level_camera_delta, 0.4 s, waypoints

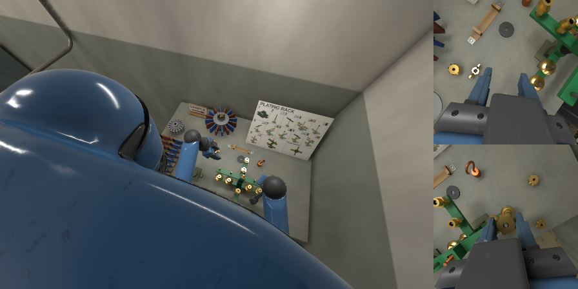R 240 706 164, 23 94 25, 74 -1 -67, 36. L 3 747 349, 49 87 6, 14 0 -99, 50. Base. Camera 1752, 0 88 48, 100 0 0

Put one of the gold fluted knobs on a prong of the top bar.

R500499500500500500514 L500500500 B500500500
